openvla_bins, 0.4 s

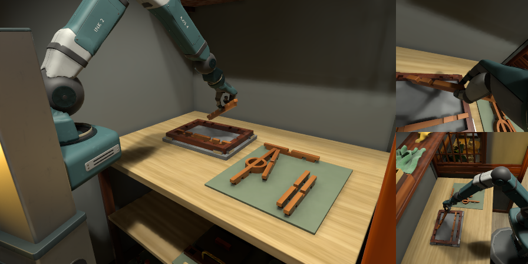R 106 -98 1046, -10 79 61, 95 -11 31, 3, tips 15 34 124, 16 59 125, 6 45 62. Base. Camera 452, -3 -93 -36

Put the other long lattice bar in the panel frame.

108 102 169 116 91 90 0 128 127 128 128 129 128 128 128 128 128 128 128
